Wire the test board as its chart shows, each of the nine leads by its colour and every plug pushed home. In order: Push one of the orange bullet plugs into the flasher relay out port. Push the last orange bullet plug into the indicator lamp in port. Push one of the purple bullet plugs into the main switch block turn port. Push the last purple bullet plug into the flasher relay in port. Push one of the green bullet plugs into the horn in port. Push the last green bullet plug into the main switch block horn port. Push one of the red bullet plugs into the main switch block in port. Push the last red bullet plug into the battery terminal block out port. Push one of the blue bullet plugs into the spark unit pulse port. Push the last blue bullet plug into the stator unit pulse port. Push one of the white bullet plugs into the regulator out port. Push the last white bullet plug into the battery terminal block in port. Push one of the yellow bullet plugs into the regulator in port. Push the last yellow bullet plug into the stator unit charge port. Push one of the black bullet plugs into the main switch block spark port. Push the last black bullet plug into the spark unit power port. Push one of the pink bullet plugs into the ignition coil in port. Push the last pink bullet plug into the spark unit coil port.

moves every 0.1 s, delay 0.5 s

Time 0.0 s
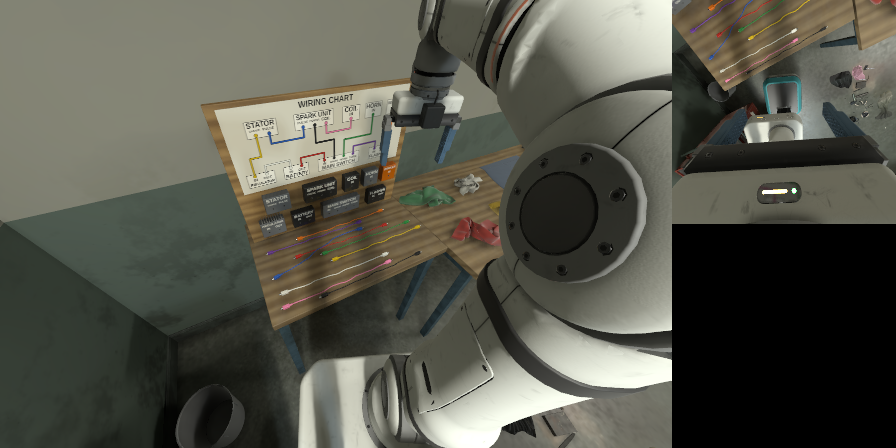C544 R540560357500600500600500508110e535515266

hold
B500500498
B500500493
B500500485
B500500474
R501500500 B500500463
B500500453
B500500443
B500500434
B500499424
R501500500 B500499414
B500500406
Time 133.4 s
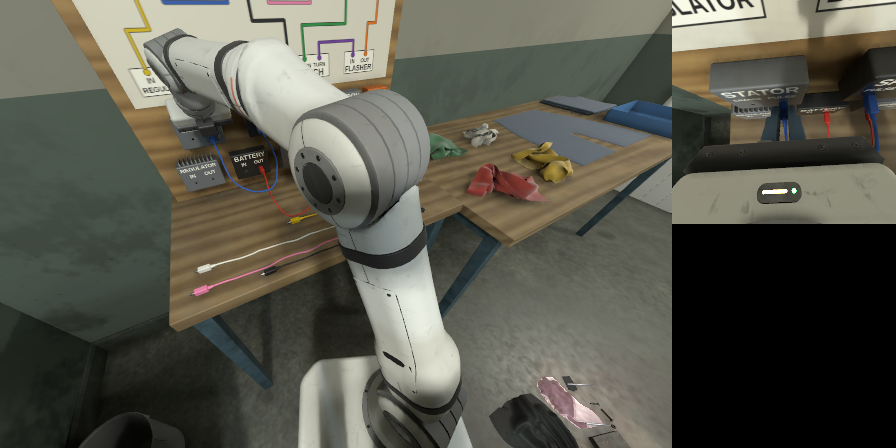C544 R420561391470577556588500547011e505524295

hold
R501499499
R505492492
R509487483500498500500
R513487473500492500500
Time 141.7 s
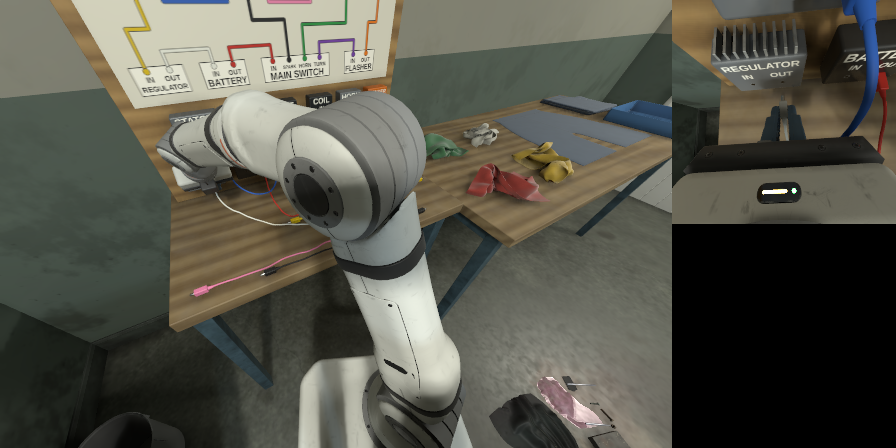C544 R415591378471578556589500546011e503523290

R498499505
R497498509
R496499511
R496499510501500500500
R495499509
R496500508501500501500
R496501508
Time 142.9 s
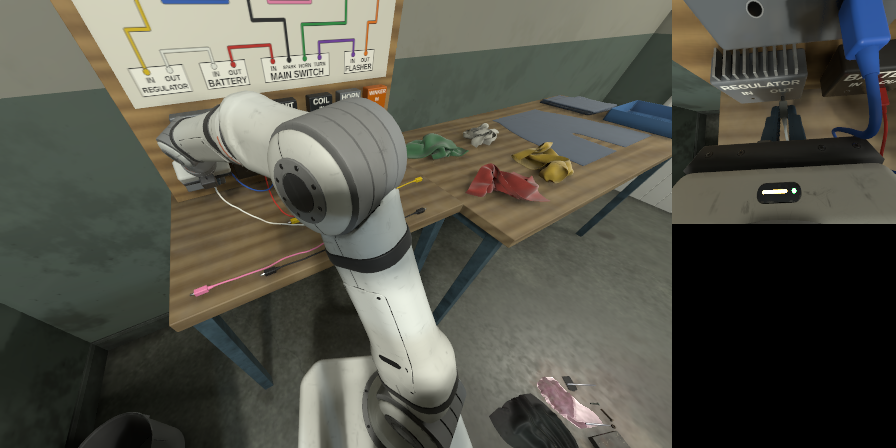C544 R413591384470577557589500546011e500525294

R501501500
hold
hold
hold
R500501499
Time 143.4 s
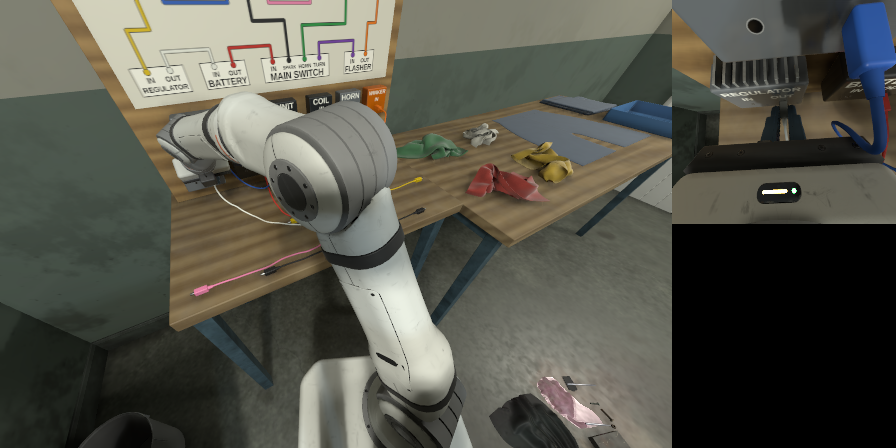C544 R412591386471578556589500546011e499526295

R499501498
hold
hold
hold
R498501503500500501500
R496501508501500501500
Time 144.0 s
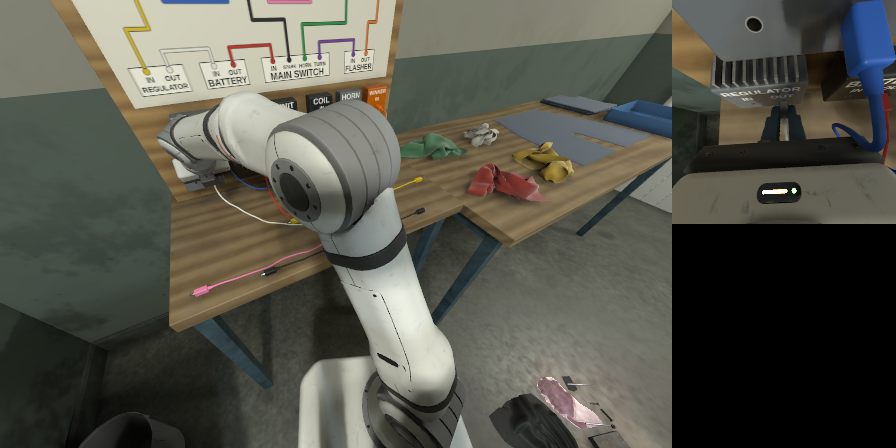C544 R412591385470577556589500546011e500526295

R496501509
hold
R498501506
R499501503501499501510
R499501503501499500509
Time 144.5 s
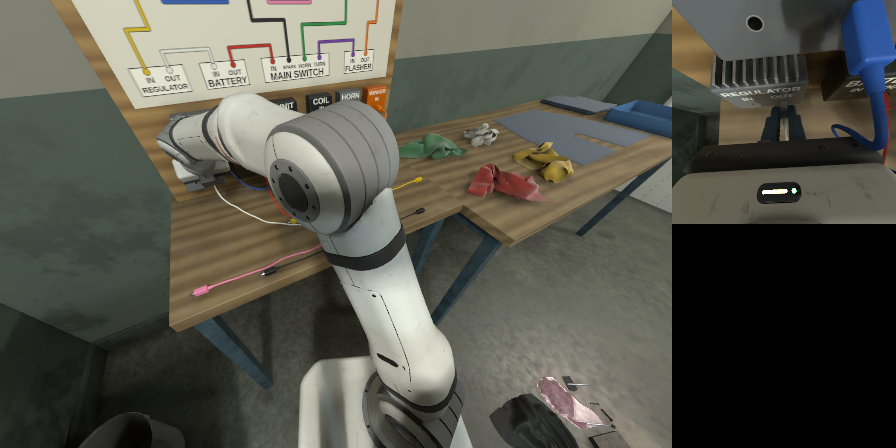C544 R412591385471577557589500546011e499526295

R499501503501500500500
hold
R501499499
R504493491
R509487482
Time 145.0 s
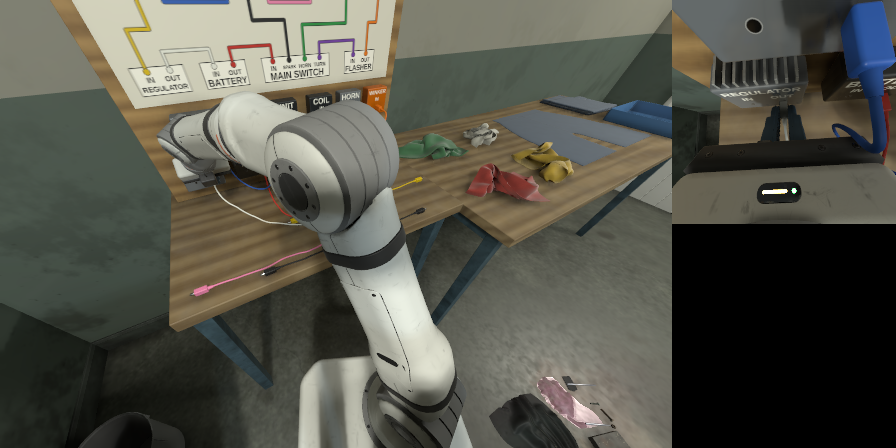C544 R412591385470578556588500547011e499526295

R516484469
R522486459
R525490452500501500500
R526493451500503500500
R528496456499509500500
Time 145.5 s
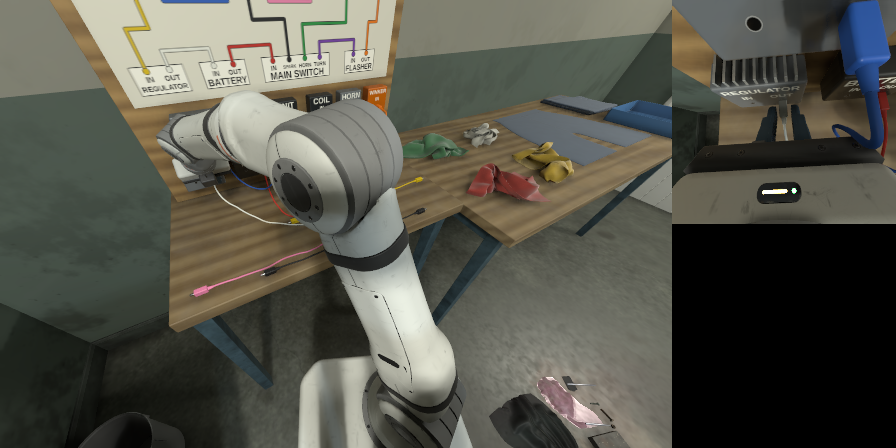C544 R413589384471577557589500546020e500526294

R529497463499515500500
R527499473499518500500
R524500481500518499500
R523501487499519499500
R524502491499520500500
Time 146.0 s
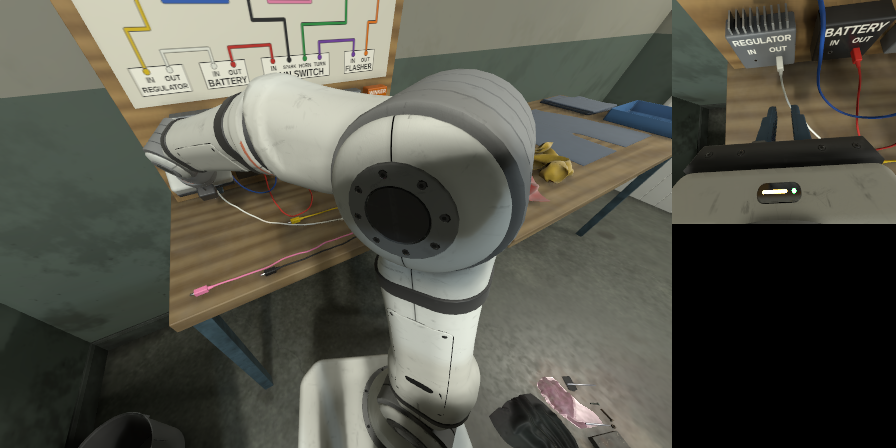C544 R424584362472576558590500544020e515518279

R526502496499520500500
R527503500500520500500
R528504504500520500500
R529505506500520500500
R529505507499520500500
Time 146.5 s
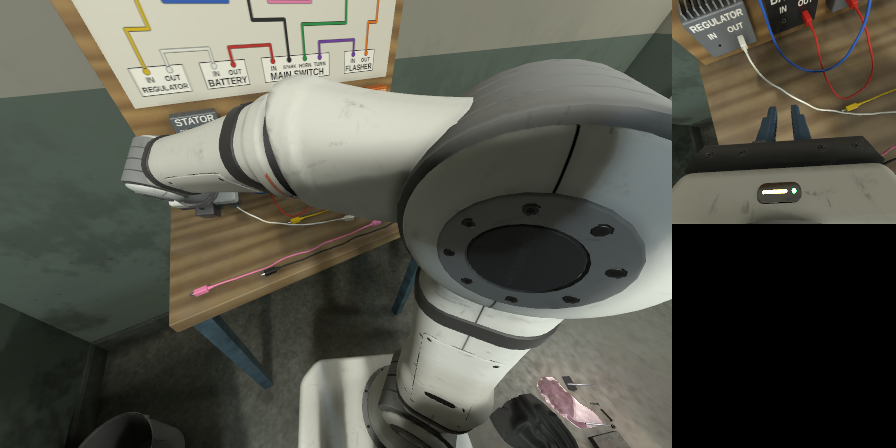C544 R438583350491577563599500513020e523516272

R529505507499520500500
R529504507499520500500
R529504507500520500500
R529504506500520500500
R529505506500520500500
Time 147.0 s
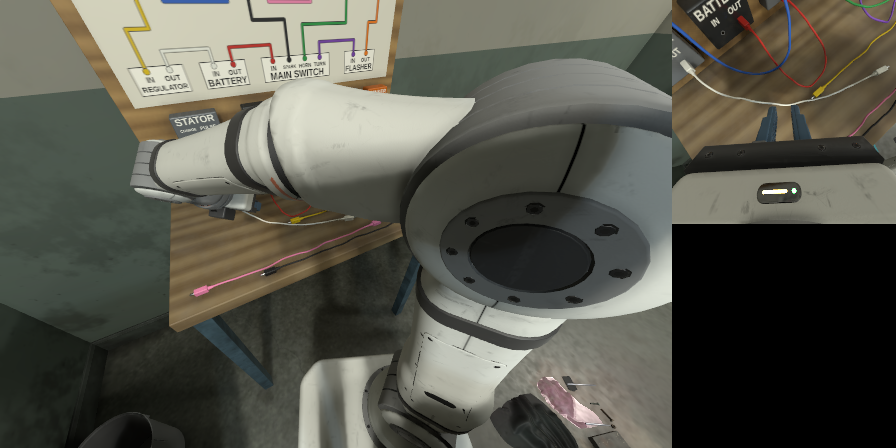C544 R452585351513577562598501478020e523516272

R528504506500520500500
R528504506500520499500
R528505506499520499500
R528505506499520500500
R528504505500519500500
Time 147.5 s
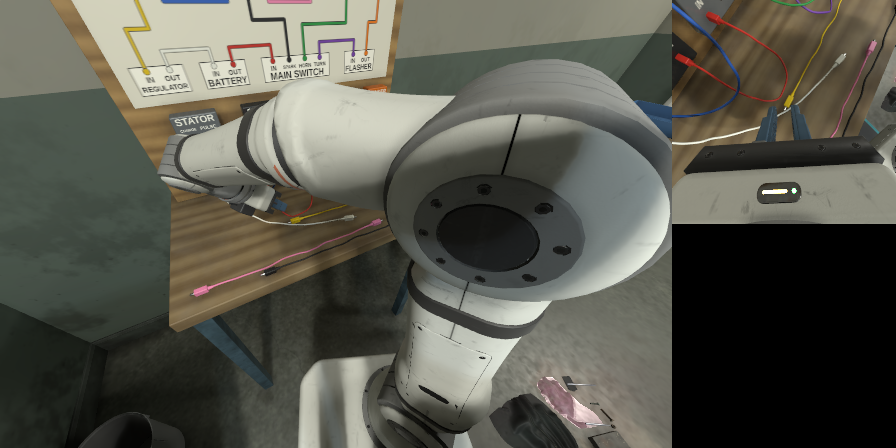C544 R467588355534578553584501445020e522516274

R528504505500519500500
R527505505500520500500
R528505506500520500500
R530508506500518500500
R531512506500516500500
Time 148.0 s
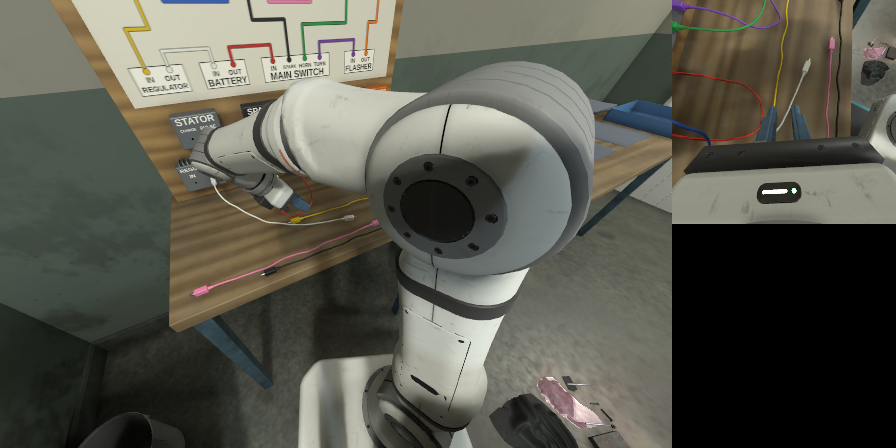C544 R482590358550578537559500419020e520517278

R527514505500511500500
R520513504500505500500
R510507501
R503502501
R500500500500500500500
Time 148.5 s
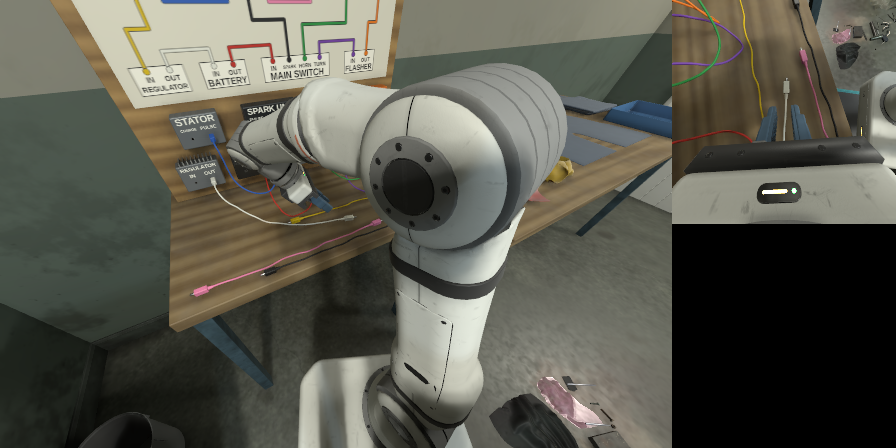C544 R497594361559579518529500404020e519518283

hold
R501501500
R506507501500499500500
R511514502500498500500
R513517503500497500500
R511516503
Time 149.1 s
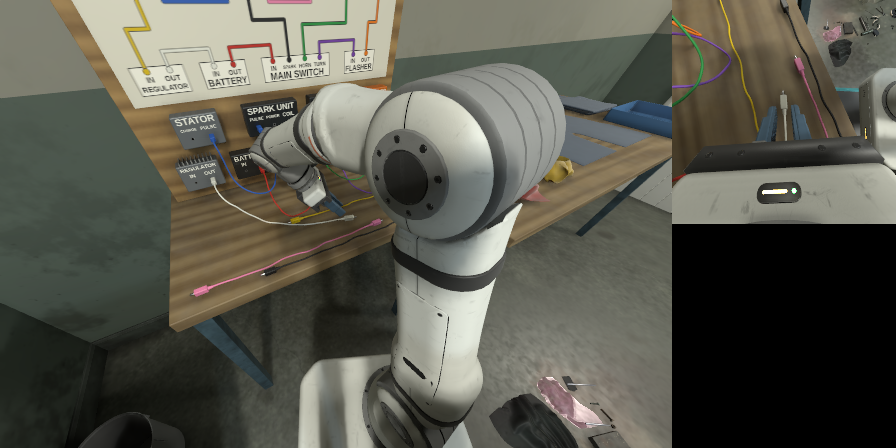C544 R504598362560579513521500402020e520518285

R508513502500499500500
R505510501
R503506501
hold
R502504501500500500480
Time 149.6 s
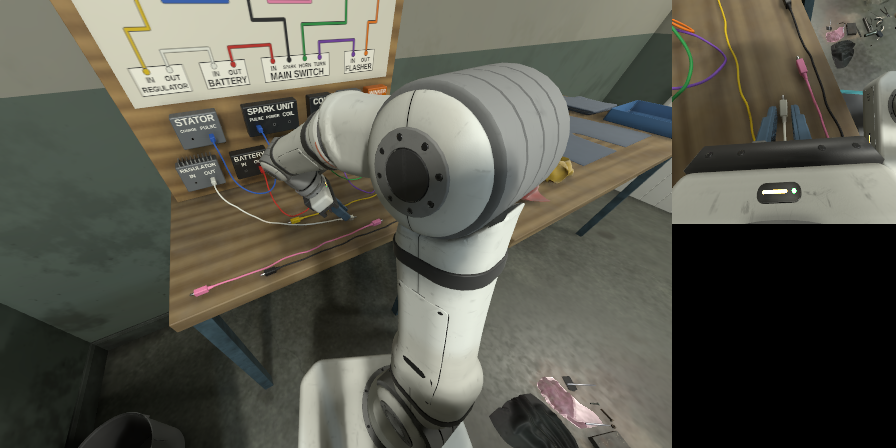C544 R508604363560579515524500403020e521518286

hold
hold
hold
R501504503
hold
R500502502
